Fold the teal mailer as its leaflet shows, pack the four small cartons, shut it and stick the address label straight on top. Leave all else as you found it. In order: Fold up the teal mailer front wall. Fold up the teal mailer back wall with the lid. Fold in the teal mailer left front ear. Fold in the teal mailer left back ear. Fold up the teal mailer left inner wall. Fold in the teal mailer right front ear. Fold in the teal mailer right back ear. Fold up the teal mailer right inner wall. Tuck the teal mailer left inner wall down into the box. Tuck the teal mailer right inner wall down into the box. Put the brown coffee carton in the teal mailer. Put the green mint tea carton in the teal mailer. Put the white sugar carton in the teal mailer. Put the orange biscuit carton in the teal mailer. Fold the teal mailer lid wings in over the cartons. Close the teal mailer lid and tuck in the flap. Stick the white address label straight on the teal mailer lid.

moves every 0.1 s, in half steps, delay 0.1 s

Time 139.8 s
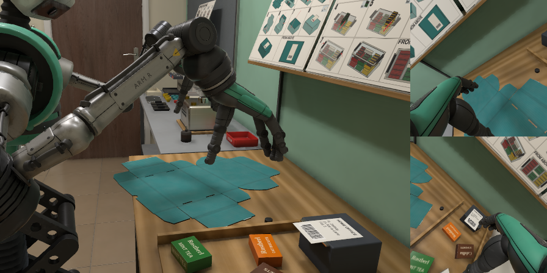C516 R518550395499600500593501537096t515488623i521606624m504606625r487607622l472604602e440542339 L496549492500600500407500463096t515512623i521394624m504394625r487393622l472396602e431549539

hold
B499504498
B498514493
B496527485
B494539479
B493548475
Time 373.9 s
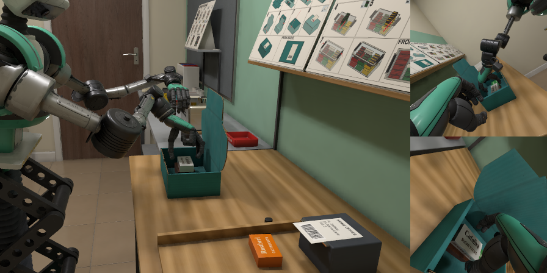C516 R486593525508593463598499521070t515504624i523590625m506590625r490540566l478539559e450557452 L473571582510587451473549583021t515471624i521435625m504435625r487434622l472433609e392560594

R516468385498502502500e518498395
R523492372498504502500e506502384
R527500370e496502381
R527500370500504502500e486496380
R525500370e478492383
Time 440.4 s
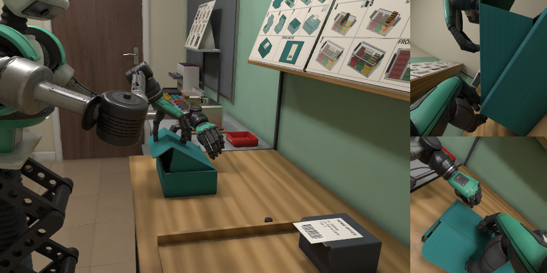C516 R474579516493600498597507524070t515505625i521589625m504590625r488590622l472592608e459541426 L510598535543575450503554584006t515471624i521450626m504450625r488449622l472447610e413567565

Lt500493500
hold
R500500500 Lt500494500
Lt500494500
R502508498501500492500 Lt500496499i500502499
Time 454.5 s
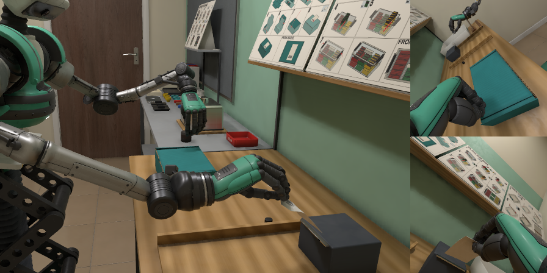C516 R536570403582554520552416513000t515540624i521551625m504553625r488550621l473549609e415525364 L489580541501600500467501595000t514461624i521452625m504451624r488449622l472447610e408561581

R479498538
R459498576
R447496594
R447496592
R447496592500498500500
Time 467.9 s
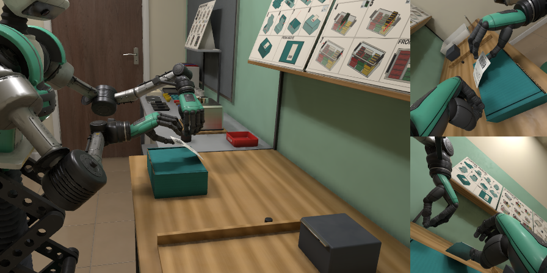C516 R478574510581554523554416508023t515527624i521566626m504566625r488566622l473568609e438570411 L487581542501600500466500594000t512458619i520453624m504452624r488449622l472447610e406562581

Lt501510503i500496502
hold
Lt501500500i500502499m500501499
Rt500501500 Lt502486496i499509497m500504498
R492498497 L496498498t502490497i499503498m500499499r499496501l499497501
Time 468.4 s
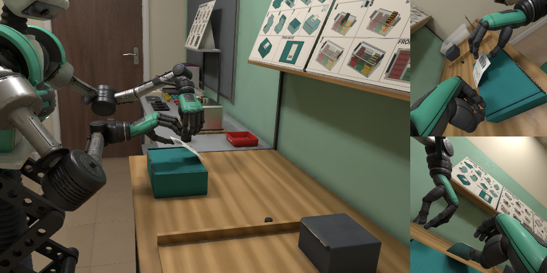C516 R478574510581554523554416508024t515527624i521566626m504566625r488566622l473568609e438570411 L487581541500600500466500594000t514465621i522452625m504451625r488449622l472447610e406562581

R482498496 L494500497500502500500t500510502i501484503m500481502r499482502l498485503
R473500493 L490500499502504500500t500526503i502466503m498468504r500471501l499469501
R469500492500502500500 L490500499t500533503i501462501m500469501r500471499l501469498
R477502493 L490500497502502500500t500525501i499474499r501482498l502480497
R488506499 L490500497t500513500i498488498m501488498r500490498l502492498
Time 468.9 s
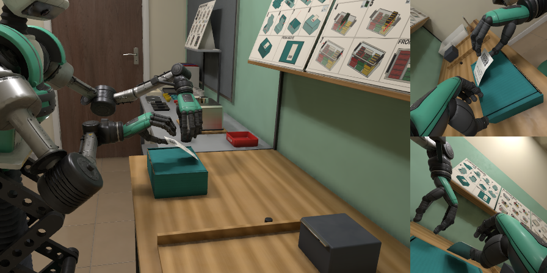C516 R473574508581554523554416508023t515528624i521566626m504566625r488566622l473568609e436571410 L485581541500600501468499595051t514486624i523419627m503421627r487420623l471416611e405563582

R498510500t500500501 L490500497502504500500t501504501i498497499r500494499l500495498
R500514500 L490500499i499499499l500497499
R496516500 L490500497
R488522497 L490500497500502500500
R484526496e496504498 L490500497502504502500
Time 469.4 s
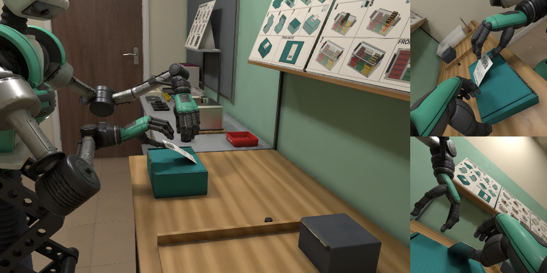C516 R471577508581554522554416507023t515528625i521566626m504566625r488566622l473568609e435573410 L483581540501600502470499595066t515494625i521413625m504413625r487412621l472410609e404563582

R484530496t500499499 L490502499
R488530497 L490500497502502500500
R490532497 L490500499502502500500
R494522499 L492500499
R496512500
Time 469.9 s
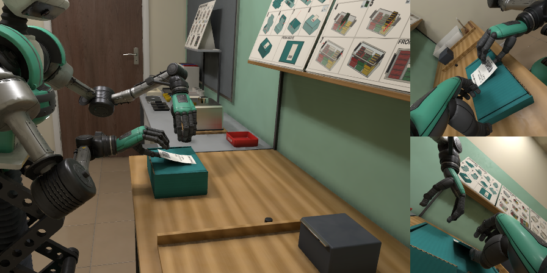C516 R468585507581554522554416507024t515527624i521566626m504566625r488566622l473568609e433574410 L480581540500600503472497596066t515494625i521413625m504413625r487412621l472410609e403564583

L498500498
hold
Rt500501500
R500498500
L503500494
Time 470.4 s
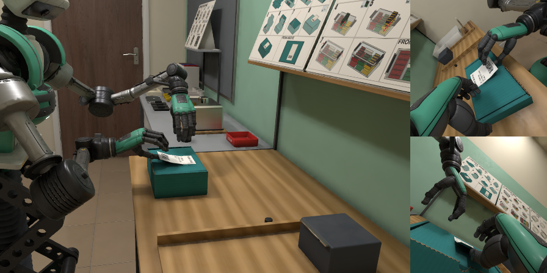C516 R468586507581554522554416507024t515527624i521566626m504566625r488566622l473568609e432575410 L480581540500600503472497596066t515494625i521413625m504413625r487412621l472410609e403564583

L508504467
L515508439
L519510426
L519514426
L516526435
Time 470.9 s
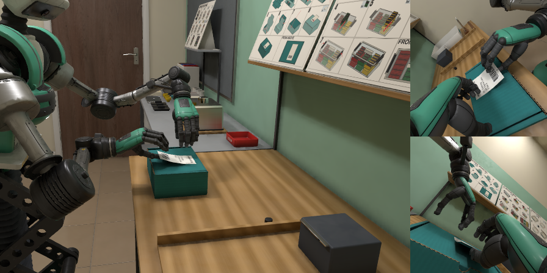C516 R468586507581554522554416507023t515528624i521566626m504566625r488566622l473568609e433575410 L483583528499600503472496596066t515494625i521413625m504413625r487412621l472410609e407565578

L512538451
L505536472
L501524490
L500516500
L500514502
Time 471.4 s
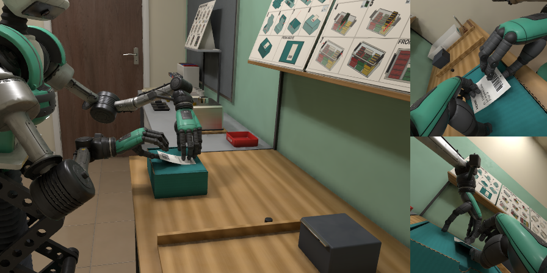C516 R468586507581554522554416507023t515528624i521566626m504566625r488566622l473568609e433575410 L485590519500600503472497596066t515494625i521413625m504413625r487412621l472410609e409567572

Rt500499500 L498516502
L498518502m500499501
L500518504
L500518504
Lm500498502
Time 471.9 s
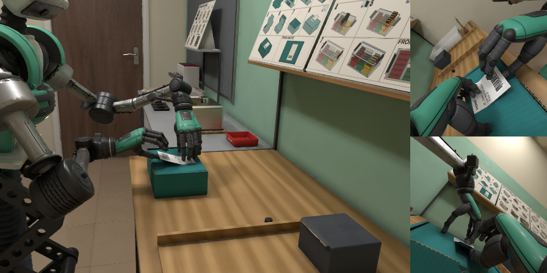C516 R468586507581554522554416507024t515527624i521566626m504566625r488566622l473568609e433575410 L485591519501600501472499596066t515494625i521413625m504414624r487412621l472410609e408568572

Rt500501500
Lm500497502
Li500499501
R502500500497500506500
R502500500496500516500
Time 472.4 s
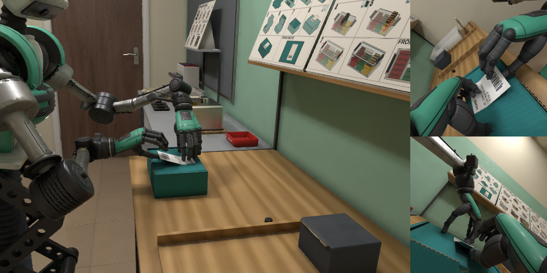C516 R468586507581555522554416508023t515528624i521566626m504566625r488566622l473568609e432575410 L485591519501600501472499596066t515494625i521413625m504414625r487412621l472410609e408568572

R502500500495500526500 Lm500496502
R500498500492500529500
R498498500492500529500e508494503 Li499499500
R498500500492500529500
R500500500493500527500 Lm500496502
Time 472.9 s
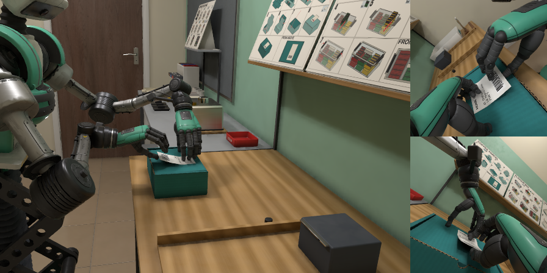C516 R467586507567572519571431512023t515528624i521566626m504566625r488566622l473568609e433574410 L485591519501600501472499596066t515494625i521413626m504413625r487412621l472410609e408568572

R498502498493500525500 Lm500495502
R500502498496500520500 Li499499499
hold
Li500499499
hold
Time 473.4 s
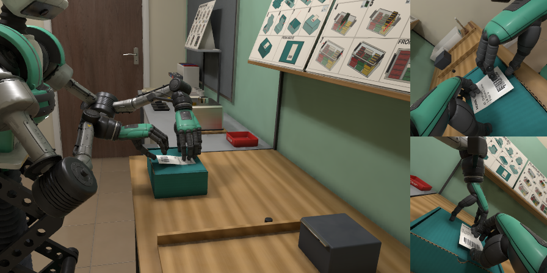C516 R466587507554583516581444515023t515528624i521566626m504566625r488566622l473568609e434574411 L485591519502600501472499596066t515494625i520412625m504413625r487412621l472410609e408568572

Li501500501m500494503
hold
hold
R506502501 Li500501500
Lm500493502
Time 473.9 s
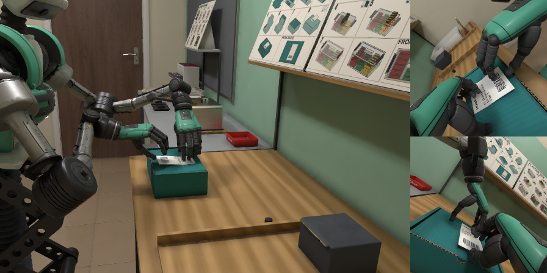C516 R466587507554582516581444515023t515528624i521566626m504566625r488566622l473568609e434574411 L485591519502600501472499596066t515494625i521412626m504414625r487412621l472410609e408568572

hold
hold
R502504500 L498522502m500492502
Re498488498 Le496490498
Re495476495 Le495480495
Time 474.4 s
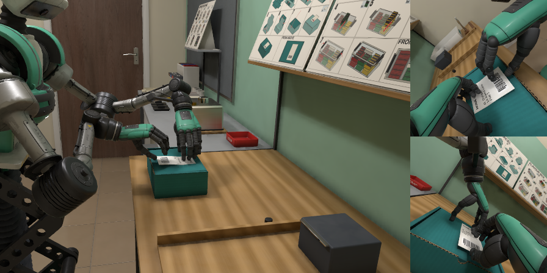C516 R466587507554582516581444515023t515528624i521566626m504566625r488566622l473568609e434574411 L485591519502600501472500596066t515494625i521412626m504413625r487412621l472410609e408568572

Re491466495 Le491470491
R502502498e489468495 Le491472489
R502500498e490474497 L500520500e493476489
R502502498e494484497 L500518500e497486494
L500520502m499492502
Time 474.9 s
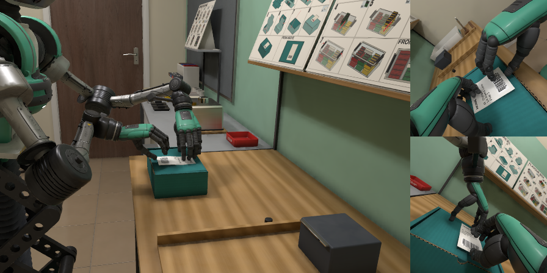C516 R466587507554582516581444515023t515528624i521566626m504566625r488566622l473568609e432567410 L485591519502600501472499596066t515494625i521412626m504413625r487412621l472410609e406561571

L498520502
Lm499491502
hold
hold
R486476478 Lm500491502
R477454459 L500518502
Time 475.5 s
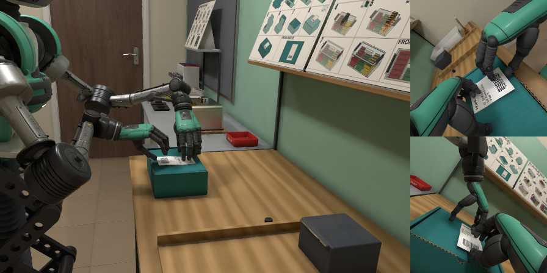C516 R466587507554582516581444515023t515528624i521566626m504566625r488566622l473568609e431566410 L485591519502600501472499596066t515494625i521412626m504413625r487412621l472410609e405561571

R505450458 L500506502m500490502
R546460465 L498494500
R577468461 L498482498
R585474448e511446441 L492472497m500497500
R585476429e503436428 L469474492m500506499
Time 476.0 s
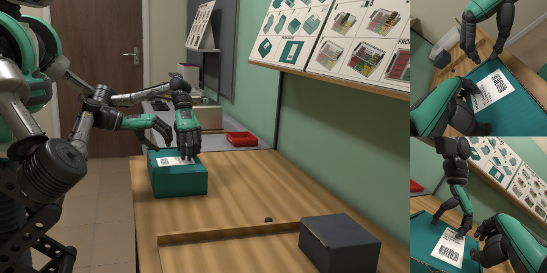C516 R472577497554583516581444515023t515528624i521566626m504566625r488566622l473568609e432560400 L485589519500600503472498596071t515494625i521412626m504404627r487412621l472410609e406560571

R581480415e487432422 L449490488m500508499
R574482406e476428417 L457508491m500507499
R560482400e463422417 L480518496m500504499
R521484390e446410415 L496526498
R481484389500502500500 L500526500
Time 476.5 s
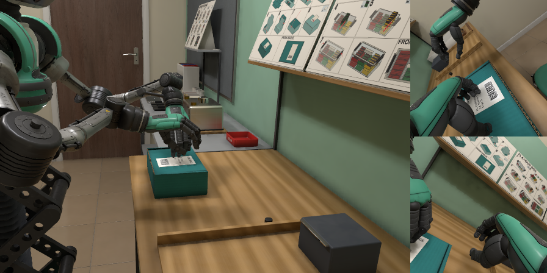C516 R490573478554583516581444515023t515528624i521566626m504566625r488566622l473568609e429542380 L477587517500600503472497596067t515494625i521412626m504411626r487412621l472410609e401563574

R472490428 L498520500
R485496474 L498512502
L500504502
R504502502 L500492502m501499501
L496478502
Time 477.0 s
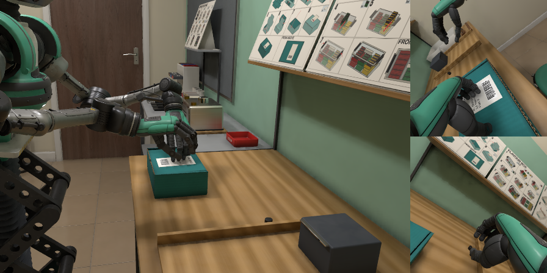C516 R489570461554583515581444515023t515528624i521566626m504566625r488566622l473568609e419529368 L477591517500600503472498596066t515494625i521412626m504413625r487412621l472410609e400563574

L488468497
L465476490
L445490487
L455508491
L478518495
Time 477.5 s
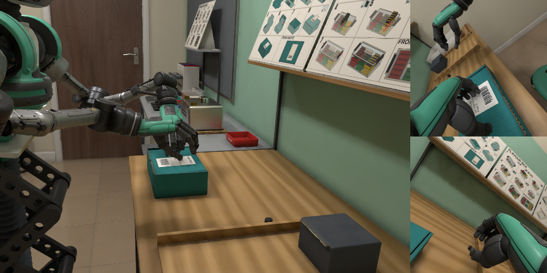C516 R489570461554583515582444515023t515528624i521566626m504566625r488566622l473568609e419529368 L471586515500600503472497596067t515494625i521412626m504412626r487412621l472410609e398564576

L494526497
L500526500
L500520500
L500514500
hold
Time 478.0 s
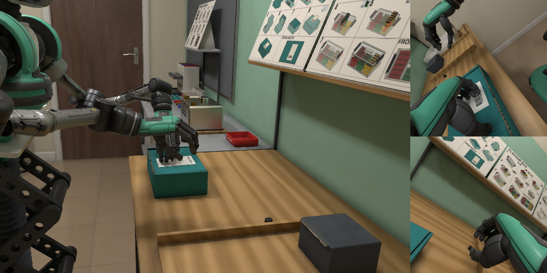C516 R489570461554583515582444515023t515528624i521566626m504566625r488566622l473568609e419529368 L468591514500600503472497596066t515494625i521412626m504412625r487412621l472410609e395566576

hold
hold
Rt500494500i500505499m500505500r500506500l500505500 L500494502m499499501
Rt500489500i500511499m500511500r500510500l500511500 L499476506
Rt500484500i500516500m500514500r500511500l500514500 L498444518
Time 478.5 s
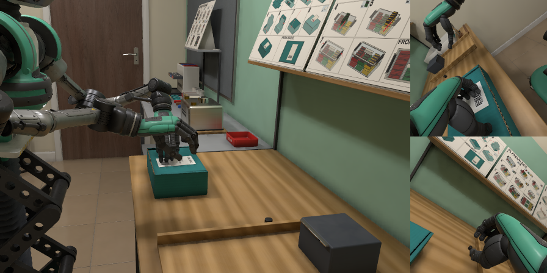C516 R489571461554583515582444515027t515526624i521568625m504568625r488569622l473571610e419529368 L468591515500600502472498596067t515494625i521412626m504412626r487412621l472410609e394566576

Rt500485500i500516500m500515500r500515500l500515500 L494422538
L488430567m501500500
L485452589
L484468603
L484472605
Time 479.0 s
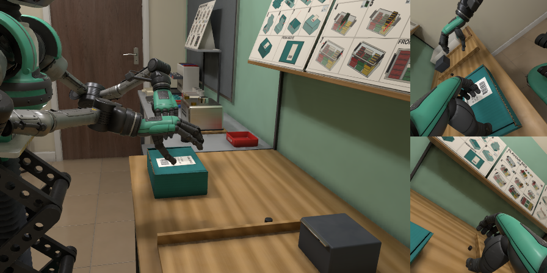C516 R489570461554583515582444515061t515509624i521586625m504585625r488586622l473588610e419529368 L465576530500600503472497596067t515494625i521412626m504412626r487412621l472410609e394561583

L484472603
Rl500501500 L484472603
L484472603
L484474597
Rl500499500 L491482561
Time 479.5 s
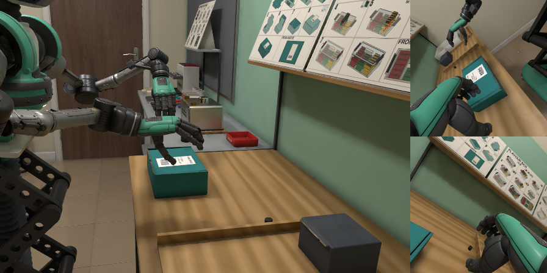C516 R489570461554583515582444515062t515508624i521586625m504585625r488586622l473589609e419529368 L461568556500600503472497596067t515494625i521412626m504412626r487412621l472410609e385554594

L495494524
L500500502
hold
Rl500500499 L500500498500502500500
hold
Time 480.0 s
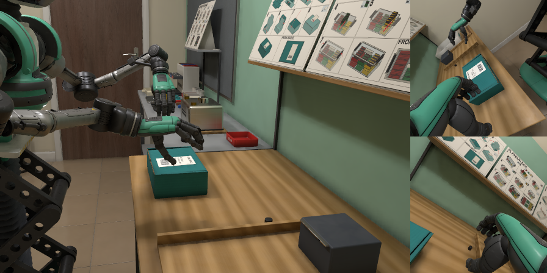C516 R489570461554583515582444515062t515508624i521586625m504585625r488586622l473584611e419529368 L460567562499600503472497596067t515494625i521412626m504412626r487412621l472410609e383552597

R498498500l500500499
R496498500l499506498 L500498500
Rl498507498
hold
hold
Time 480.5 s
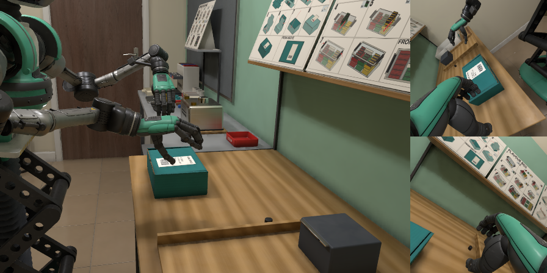C516 R489570461554583515582444515062t515508624i521586625m504585625r488586622l473584611e419529368 L460567562500600503473497596067t515494625i521412626m504412626r487412621l472410609e383552597

hold
hold
Rl500500499
hold
L500500500
Rl499507498
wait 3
Rl499500500
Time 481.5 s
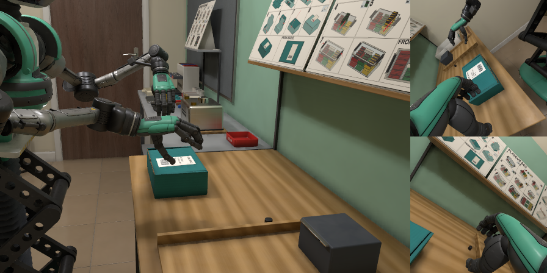C516 R489570461554583515582444515062t515508624i521586625m504585625r488586622l474584610e419529368 L460567562500600503473497596067t515494625i521412626m504412626r487412621l472410609e383552597

hold
hold
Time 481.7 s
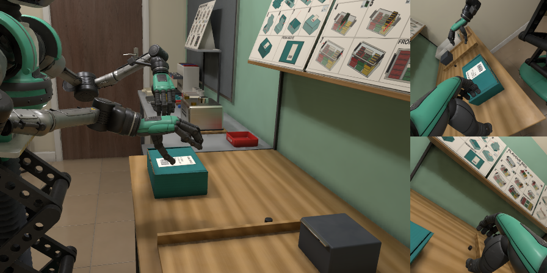C516 R489570461554583515582444515062t515508624i521586625m504585625r488586622l474584610e419529368 L460567562500600503473497596067t515494625i521412626m504412626r487412621l472410609e383552597

Rl499505498
Rl499506498
hold
hold
hold
Rl500500499
hold
hold
Rl499506498
done
